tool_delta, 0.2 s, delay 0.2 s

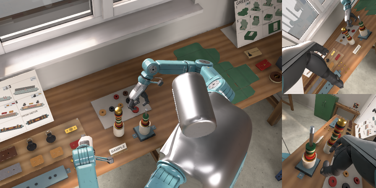R 54 1415 937, 21 93 -30, -88 5 -48, 21, tips 17 22 107, 17 71 108, 6 44 66. L -150 1204 574, 0 100 0, 22 0 -97, 96, tips 15 12 123, 21 -106 124, 4 -106 125. Base. Camera 1558, 3 81 59, 100 -4 0

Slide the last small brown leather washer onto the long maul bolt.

R400493509493500513501t500500500i500501500m500499507 L500500500 B500500500
